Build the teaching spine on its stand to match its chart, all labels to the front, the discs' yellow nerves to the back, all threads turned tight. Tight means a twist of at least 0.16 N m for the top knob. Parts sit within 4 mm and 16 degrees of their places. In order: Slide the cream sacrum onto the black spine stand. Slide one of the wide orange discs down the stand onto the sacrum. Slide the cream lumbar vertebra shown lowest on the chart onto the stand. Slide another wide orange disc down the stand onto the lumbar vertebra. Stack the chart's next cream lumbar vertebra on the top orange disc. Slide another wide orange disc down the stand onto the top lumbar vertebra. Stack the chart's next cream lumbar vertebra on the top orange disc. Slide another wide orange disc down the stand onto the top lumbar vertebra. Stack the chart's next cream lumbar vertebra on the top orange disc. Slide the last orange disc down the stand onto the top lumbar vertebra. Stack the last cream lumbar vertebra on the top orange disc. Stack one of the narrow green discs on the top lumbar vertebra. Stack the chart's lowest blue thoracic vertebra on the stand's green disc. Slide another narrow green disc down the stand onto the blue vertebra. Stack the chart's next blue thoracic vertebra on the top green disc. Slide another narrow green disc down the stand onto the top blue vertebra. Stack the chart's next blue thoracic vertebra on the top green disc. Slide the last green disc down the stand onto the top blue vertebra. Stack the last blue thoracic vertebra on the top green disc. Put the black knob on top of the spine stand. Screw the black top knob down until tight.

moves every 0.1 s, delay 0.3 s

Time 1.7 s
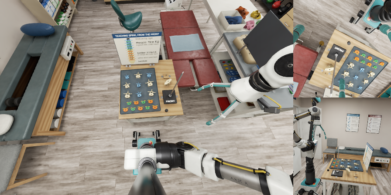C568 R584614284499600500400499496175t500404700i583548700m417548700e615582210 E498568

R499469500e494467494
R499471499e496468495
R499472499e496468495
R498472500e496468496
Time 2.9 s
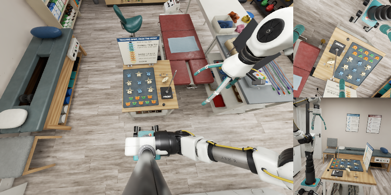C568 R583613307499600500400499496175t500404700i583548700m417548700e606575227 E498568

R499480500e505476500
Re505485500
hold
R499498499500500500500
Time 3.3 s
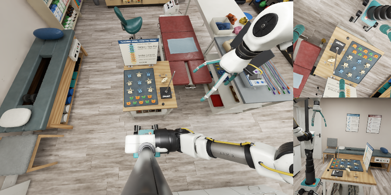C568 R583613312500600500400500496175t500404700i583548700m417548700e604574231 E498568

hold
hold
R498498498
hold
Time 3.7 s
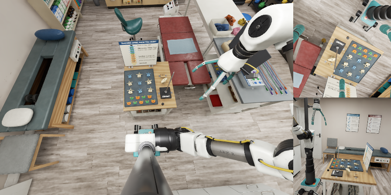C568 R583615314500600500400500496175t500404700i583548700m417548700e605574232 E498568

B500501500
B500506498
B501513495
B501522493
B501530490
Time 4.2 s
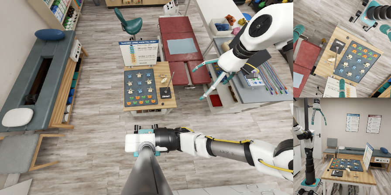C568 R583615313499600500400499496175t500404700i583548700m417548700e605574232 E498568

B502537488
R493497498500500499500 B503544485
B503550483
B503556481
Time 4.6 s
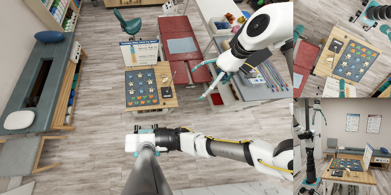C568 R580615313499600500400499496175t500404700i583548700m417548700e602574233 E498568

B504561479
B504565478
B504569477
B504572476
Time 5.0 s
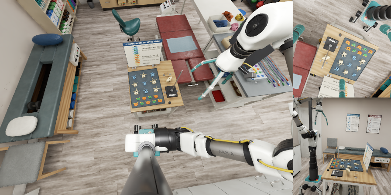C568 R580615313500600500400500496175t500404700i583548700m417548700e604573233 E498568

B505574474
B505575474
B505575474
B505575475
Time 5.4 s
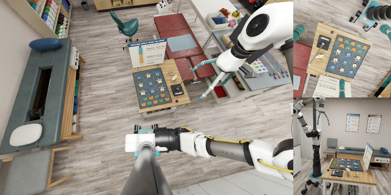C568 R581615313500600500400500496175t500404700i583548700m417548700e606574234 E498568

B505573476
B505571476
B504567477
B504563479
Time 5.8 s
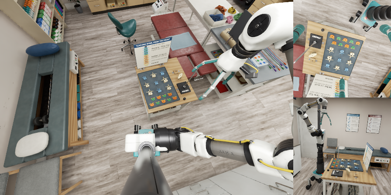C568 R582615313500600500400500496175t500404700i583548700m417548700e608574234 E498568

B503557481
B503552482
B503546484
B502539487
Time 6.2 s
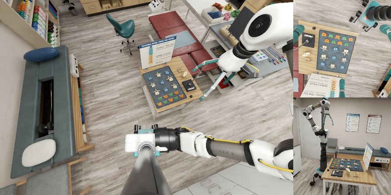C568 R583615313500600500400500496175t500404700i583548700m417548700e609574233 E498568

B502531489
B501524492
B501516495
B500508497
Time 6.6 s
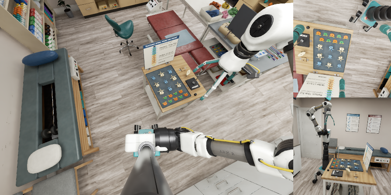C568 R585615313500600500400500496175t500404700i583548700m417548700e609575233 E498568

hold
hold
hold
hold
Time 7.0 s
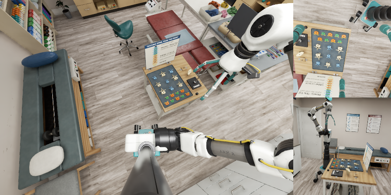C568 R585615313500600500400500496175t500404700i583548700m417548700e608575233 E498568

hold
hold
B503501500
R498499499 B509503500
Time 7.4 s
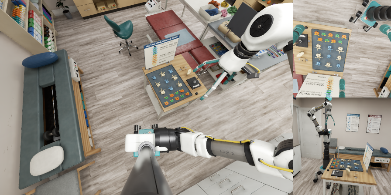C568 R584615313500600500400500496175t500404700i583548700m417548700e605575232 E498568

B519505500
B528509500
B537512500
B544514500
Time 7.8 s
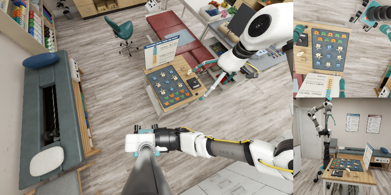C568 R583615314500600500400500496175t500404700i583548700m417548700e604574233 E498568

B551516500
B557518501
B562520501
B566521501
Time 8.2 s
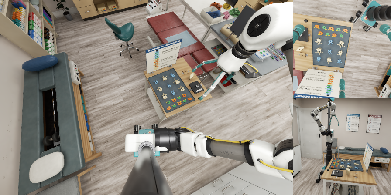C568 R582615314500600500400500496175t500404700i583548700m417548700e604574230 E498568

B568522500
B569522500
B569522500
B568522501
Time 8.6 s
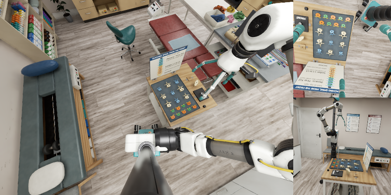C568 R582615313500600500400500496175t500404700i583548700m417548700e605574229 E498568

B566522501
B562520501
B557518500
B550516500
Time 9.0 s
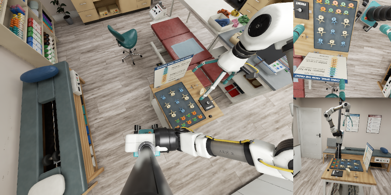C568 R583615313500600500400500496175t500404700i583548700m417548700e606574229 E498568

B543514500
B536512501
B528509501
B518506500
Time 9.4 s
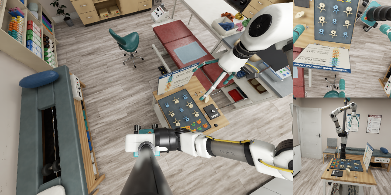C568 R583615313500600500400500496175t500404700i583548700m417548700e606574229 E498568

B509503500
hold
hold
hold
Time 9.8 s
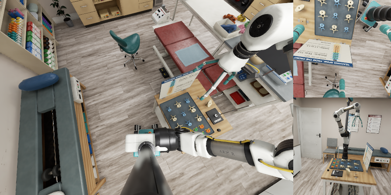C568 R584615313500600500400500496175t500404700i583548700m417548700e606574231 E498568

hold
hold
hold
hold
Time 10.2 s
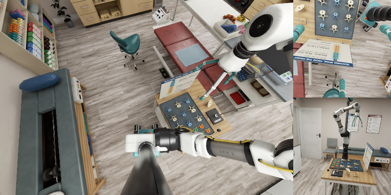C568 R584615313500600500400500496175t500404700i583548700m417548700e605575232 E498568

hold
hold
E490499
E466495
E433490
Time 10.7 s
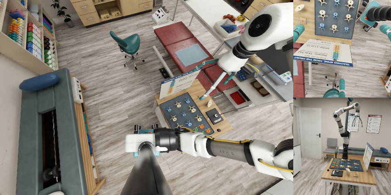C568 R583615313500600500400500496175t500404700i583548700m417548700e605574233 E498568

E399485
E371482
E354479
E349479
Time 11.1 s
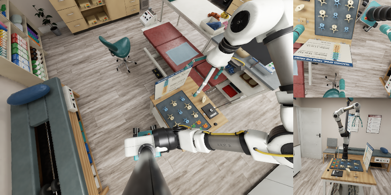C567 R570615324500600500402500480175t500404700i583548700m417548700e604575248 E489567

E357480
E378483
E409487
E446492
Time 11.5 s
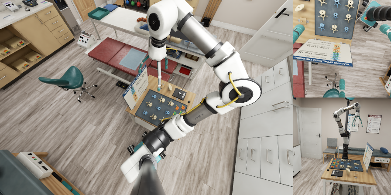C562 R507617343500600500430500429175t500404700i583548700m417548700e578576299 E455562

hold
hold
hold
hold
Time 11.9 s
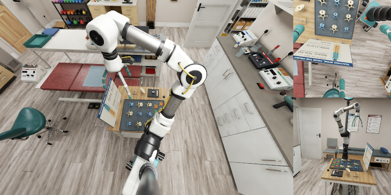C559 R466618336500600500461500408175t500404700i583548700m417548700e549577320 E433559

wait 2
Rt500503499i497498499m503498499
Rt500512502i488493503
Rt500525506i478488506m504498500
Rt500525505i478488505m507496500
Rt500525504i478488504m507496501
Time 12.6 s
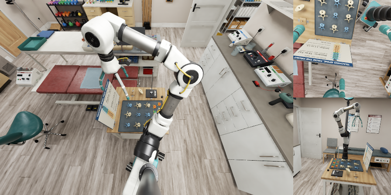C559 R464618335500600500463500407174t500406699i581546699m419547699e547577321 E432559

Rt500519501i481489502m507496500
Rt500516500i484490500m504498500
Rt500511499i489493499
Rt500509498i492495498
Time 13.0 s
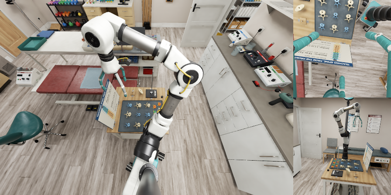C559 R464618335500600500463500407126t500439706i553531706m427542700e547577321 E432559

Rt500508497i493496497
Rt500508497i493496497
Rt500509497i493496497
Rt500508497i493496497
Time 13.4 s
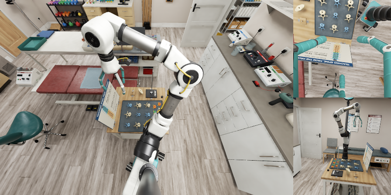C559 R464618335500600500463500407101t500455704i538522705m430540700e547577321 E432559

hold
hold
hold
R501498497
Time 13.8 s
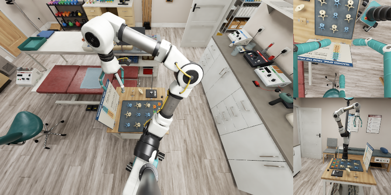C559 R464618335500600500463500407086t500466700i529516700m430540700e547577321 E432559

R501498496
hold
R501498497
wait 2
R500499499
R499502501500501500500e499504507
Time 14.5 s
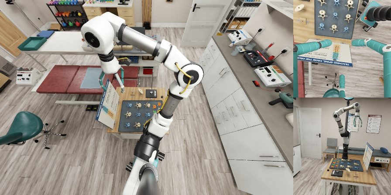C559 R464617334500600500463500407084t500467699i527516700m430540700e547577321 E432559

R495507507501503499500e496505512
R490515516502505498500e490507519
R485523526503507496500e484508525
R480532534503510496500e479512532
R477542542504512495500e475516538
R475552549505515495500e472521543
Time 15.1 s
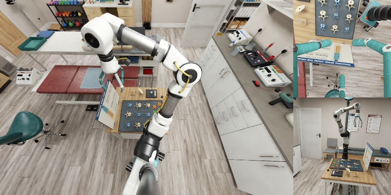C559 R463619337501600501461501408084t500467699i527516700m430541700e545578323 E432559

R475562555506517494500e469527547
R476572559508518494500e469533550
R479581562509520494500e469540551
R483589563510521495500e471546551
